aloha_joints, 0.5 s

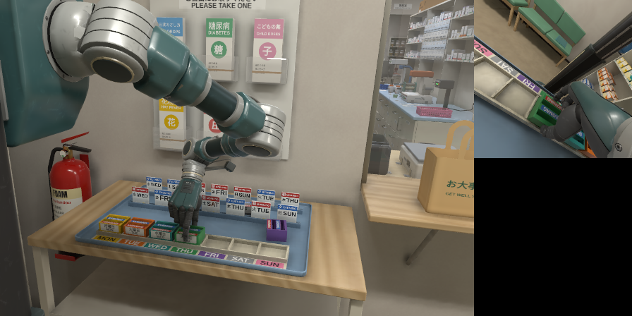R joints 52 38 -84 81 90 -96 -136, 392 -169 47, -2 2 -100, -100 2 2, 35, tips 16 12 124, 16 80 125, 6 45 62, -10 43 56, -22 41 51. Torso joints 832. Base. Camera -476 -450 527, 94 17 -28, 19 -98 3
[0.915, 0.664, -1.462, 1.421, 1.576, -1.673, -2.378, 0.37, 0.016, 0.012, 0.124, 0.016, 0.080, 0.125, 0.006, 0.045, 0.062, -0.010, 0.043, 0.056, -0.022, 0.041, 0.051, 0.832, 0.000, 0.000, 0.000]

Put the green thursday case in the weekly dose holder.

[0.918, 0.666, -1.460, 1.426, 1.581, -1.678, -2.374, 0.42, 0.016, 0.009, 0.124, 0.016, 0.083, 0.126, 0.006, 0.045, 0.062, -0.010, 0.043, 0.056, -0.021, 0.041, 0.052, 0.832, 0.000, 0.000, 0.000]
